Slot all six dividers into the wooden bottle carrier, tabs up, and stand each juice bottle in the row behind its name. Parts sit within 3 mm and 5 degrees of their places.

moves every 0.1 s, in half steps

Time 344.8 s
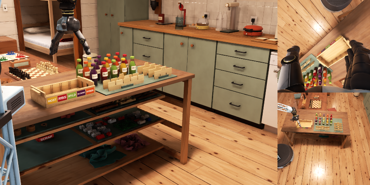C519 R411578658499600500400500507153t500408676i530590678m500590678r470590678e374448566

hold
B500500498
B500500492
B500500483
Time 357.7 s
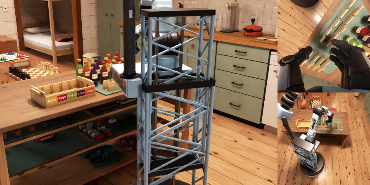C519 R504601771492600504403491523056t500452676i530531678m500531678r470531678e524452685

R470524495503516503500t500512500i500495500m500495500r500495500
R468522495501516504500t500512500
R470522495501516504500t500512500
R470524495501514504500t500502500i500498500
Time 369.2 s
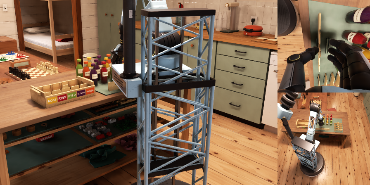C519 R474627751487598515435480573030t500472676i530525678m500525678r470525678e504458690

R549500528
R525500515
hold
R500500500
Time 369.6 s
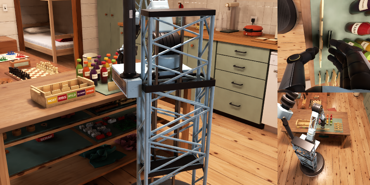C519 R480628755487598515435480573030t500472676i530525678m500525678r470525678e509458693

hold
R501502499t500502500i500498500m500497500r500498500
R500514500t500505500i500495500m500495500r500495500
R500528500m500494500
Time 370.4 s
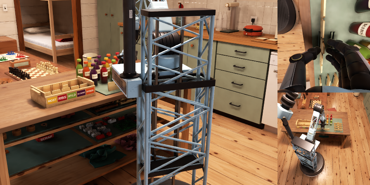C519 R480637755487598515435481574014t500479676i530518678m500517678r470518678e508463701

R500510500t500504500i500495500m500494500r500495500
Rt500504500i500495500m500494500r500495500
Rt500504500i500495500m500494500r500495500
R501500499t500504500i500495500m500495499r500495500
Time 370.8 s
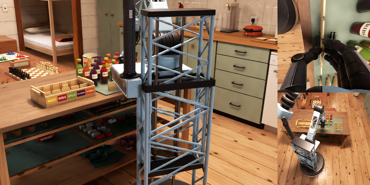C519 R480638755487598515435480573004t500483676i530512678m500510679r470512678e508464702

Rt500502500i500495500m500498499r500495500
Rt500501500i500500499m500498499r500500499
Rt500504498i500499499m500496498r500499499
Rt500508497i500498499m500494498r500498499
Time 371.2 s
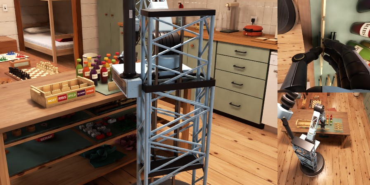C519 R480638755487598515435480573002t500485676i530509677m500510678r470509677e508464702

Rt500509496i500497499m500493497r500497499
Ri500497499r500497499
R500488500i500498499m500491497r500498499
R500472500
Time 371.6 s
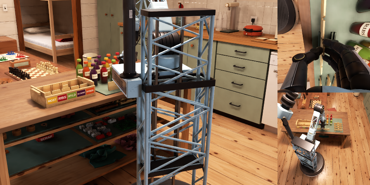C519 R480637755487598515435480573000t500486675i530506676m500510679r470506676e508464701

R490448496
R476428490
R454418481
R437422475
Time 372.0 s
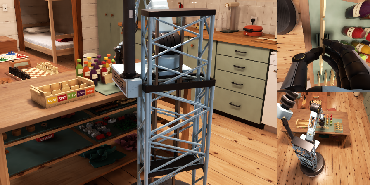C519 R474622753487598515435480573000t500487675i530506676m500510679r470506676e506456689

R420436468
R410454464
R403472460
R398488460
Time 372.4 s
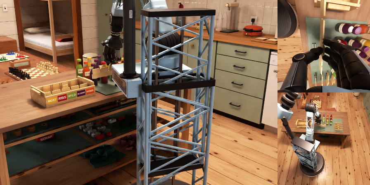C519 R456614745487598515435480573000t500487675i530506676m500510679r470506676e498452675

R396498458
R396500458e438510470
R396498458
R398498457
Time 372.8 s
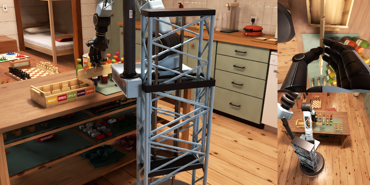C519 R434614736488598515435481574000t500487675i530506676m500510679r470506676e486454669

R399500458
R399500458499500501500
R396500458
R396500458
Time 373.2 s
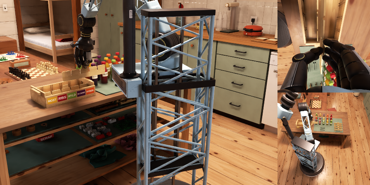C519 R416614729488598514435481574000t500487675i530506676m500510679r470506676e475457664

R398498457
R399498458
R400500460
R403500460
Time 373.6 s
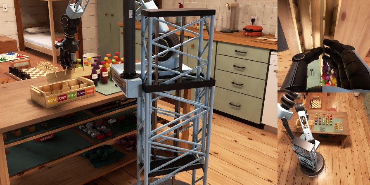C519 R392614719488598514435481574000t500487675i530506676m500510679r470506676e464462658

R417500466
R437498475
R464500485t500506498m500490496
R485500493
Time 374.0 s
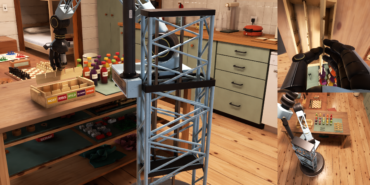C519 R381614714488598514435481574000t500486675i530506676m500510679r470506676e457465655

hold
R501498501
hold
hold
R500512500
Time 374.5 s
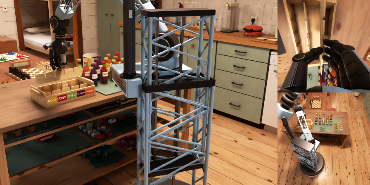C519 R381614714487598514435481574000t500486675i530506676m500510679r470506676e457465655

R497526500503500500500
R497536500
R499534499e477518497
R500532500
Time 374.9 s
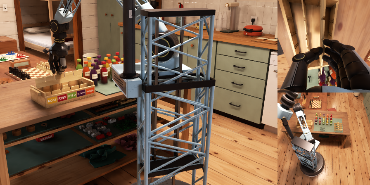C519 R380620714487598516435480573000t500486675i530506676m500510679r470506676e453469655

R500534500
R499536499
R501536499
R501542499
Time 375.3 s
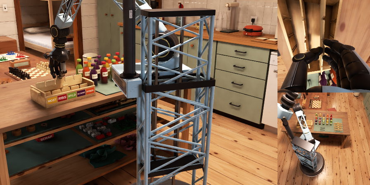C519 R380626714487598516435480573000t500486675i530506676m500510679r470506676e449472656

R500550500
R501550501
R500542500
R501524499
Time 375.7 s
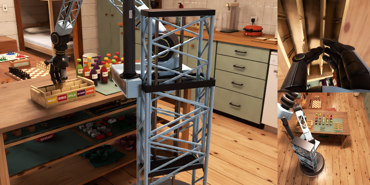C519 R380636714488598516435480573000t500486675i530506676m500510679r470506676e445478659

Rm500489495
hold
hold
Rt500504499m500492497
R500502500t500501500m500497499
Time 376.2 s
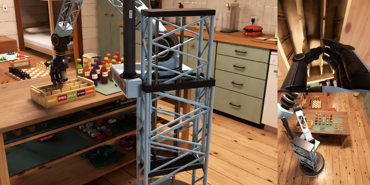C519 R380638714487598516435480573000t500486675i530506676m500510679r470506676e444478660

Rt500499500m500501500
R500498500i500501500r500501500
R501478501t500499500i500502500m500501500r500502500
R507452507t500499500
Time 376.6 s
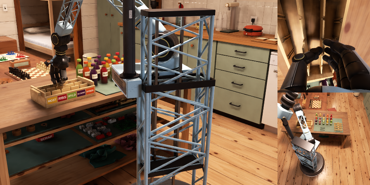C519 R380636715487598516435480573004t500485675i530507676m500512679r470507676e445477659

R526434525t500497499i500504500m500503499r500504500
R548432545t500493500i500509501m500508499r500509501
R566442564t500489500i500513501m500512499r500513501
R576452574t500488501i500515502m500512500r500515502
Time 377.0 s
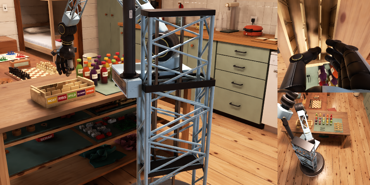C519 R390623724487598516435479573019t500478675i530517677m500520678r470516677e455469662

R580462578t500492501
R580462578m500504500
R580462578r500503500
R580462578
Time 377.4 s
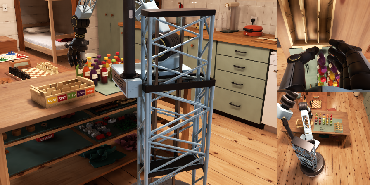C519 R407615740487598516435480573030t500472676i530525678m500525678r470525678e468463670

R582466580i500501500
R583470578
R583478578
R583484581
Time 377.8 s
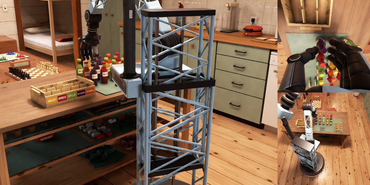C519 R424609757487598515435480573030t500472676i530525678m500526678r470525678e479460677

R584492583e534502539
R586498581
R584500583
R586500584
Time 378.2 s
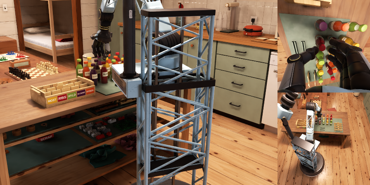C519 R441609774487598515435480573030t500472676i530525678m500526678r470525678e487461686

R586500581
R584500580
R586500581
R586498584500502500500
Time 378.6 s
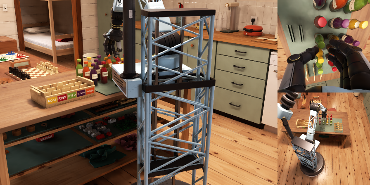C519 R458609790487598515435480573030t500472676i530525678m500526678r470525678e495464696

R586500581
R583500581
R586500581
R586500581
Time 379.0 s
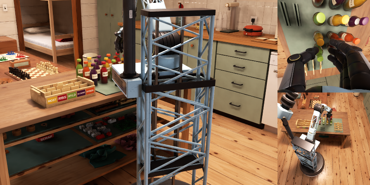C519 R476609807487598515436480574030t500472676i530525678m500526678r470525678e503469707

R586500581e530530546
R584502580e529534547
R582512580e533540552
R582526580e538548557
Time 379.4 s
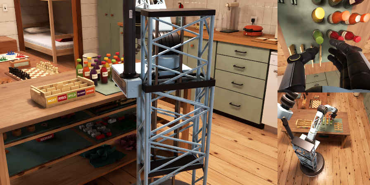C519 R493610824487598515436480574030t500472676i530525678m500526678r470525678e510476717

R578542575e538556560
R573554571
R572558567501500499500
R569558564
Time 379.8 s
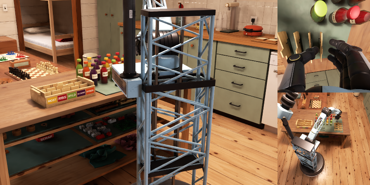C519 R508621839487598514435481574030t500472676i530525678m500526678r470525678e518489730

R554548554
R539534538
R518516519
R506504506
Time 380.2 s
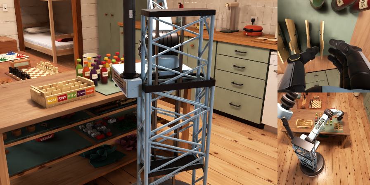C519 R515627846487598515435480574030t500472676i530525678m500526678r470525678e523498737

hold
hold
R499514501t500504500i500496500m500496500r500497500
R498528504t500506500i500495500m500495500r500496500
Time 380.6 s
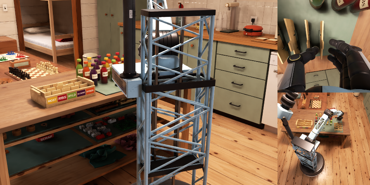C519 R515629846487598515435480574028t500474676i530524678m500524678r470524678e523499737

R498542504i500495500m500495500r500496500
R500544503t500506500i500495500m500495500r500496500
R500536500t500505500i500495500m500495500r500496500
R500526500t500505500i500495500m500495500r500496500
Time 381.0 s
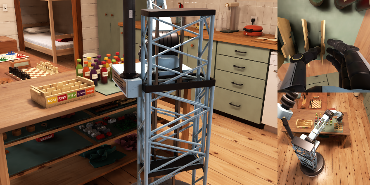C519 R515637846487598515435480574015t500480676i530518678m500518678r470520678e523504740

Rt500505500i500495500m500495500r500496500
Rt500505500i500495500m500495500r500496500
R500500500t500505500i500495500m500495500r500496500
Rt500505500i500495500m500495500r500496500
